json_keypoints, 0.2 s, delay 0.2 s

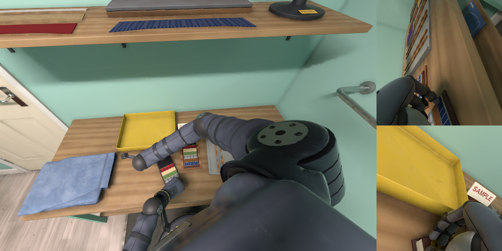R 489 -162 46, -1 -7 -100, 57 -82 5, 9, tips 20 35 124, 25 59 125, 6 60 125, -10 42 56, -22 42 51. L 310 -141 18, 48 -17 -86, 27 96 -4, 44, tips 11 -7 126, 14 -86 128, 7 -45 63, -10 -43 56, -22 -42 51. Base. Head -42 52. Camera 105 -50 796, 46 -41 -79, -67 -74 0
{"right": {"points": [490.7, -153.3, 165.5, 480.8, -150.4, 45.1, 497.6, -174.2, 46.7], "thumb": [19.8, 35.1, 124.1], "index": [24.6, 58.9, 124.9], "middle": [5.6, 59.6, 125.2], "ring": [-10.0, 42.2, 56.3], "little": [-21.8, 41.6, 51.2]}, "left": {"points": [252.3, -119.9, 121.0, 318.4, -110.2, 16.3, 301.0, -171.6, 19.1], "thumb": [11.1, -6.6, 126.0], "index": [13.5, -86.3, 127.6], "middle": [6.5, -44.8, 62.9], "ring": [-10.2, -43.4, 55.8], "little": [-22.0, -41.6, 50.6]}, "base": [0.0, 0.0, 0.000], "head": [-0.735, 0.906]}

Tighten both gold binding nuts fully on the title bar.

{"right": {"points": [490.6, -153.7, 165.6, 483.3, -154.7, 45.4, 495.5, -170.6, 46.4], "thumb": [12.3, 53.6, 117.1], "index": [22.5, 51.1, 122.6], "middle": [5.7, 51.0, 121.3], "ring": [-10.1, 42.4, 56.1], "little": [-21.4, 41.6, 51.1]}, "left": {"points": [251.6, -119.9, 115.5, 314.9, -116.5, 10.8, 301.6, -163.4, 12.5], "thumb": [15.2, -23.9, 125.8], "index": [16.2, -70.1, 127.6], "middle": [6.5, -44.8, 62.8], "ring": [-10.7, -42.8, 56.4], "little": [-21.7, -41.5, 50.6]}, "base": [0.1, -0.1, 0.000]}
